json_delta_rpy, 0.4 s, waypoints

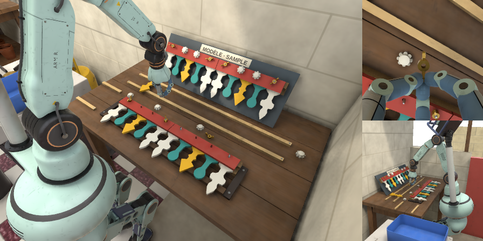R 388 -27 97, 10 1 -99, -2 -100 -1, 0, tips 0 -7 146, 8 6 146, -4 3 145. Base. Camera -144 -540 676, 55 43 -71, 60 -80 -2

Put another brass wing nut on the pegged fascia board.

{"arm": {"position": {"x": -93.1, "y": -135.0, "z": 0.4}, "rotation": {"roll": -0.3, "pitch": 5.9, "yaw": 0.5}, "thumb": {"thumb_x": 0.0, "thumb_y": 8.7, "thumb_z": -4.8}, "index": {"index_x": -9.9, "index_y": -8.0, "index_z": -6.8}, "middle": {"middle_x": 5.1, "middle_y": -2.5, "middle_z": -2.5}}, "base": {"forward": 0.2, "left": -0.2, "turn_left": 0.0}}
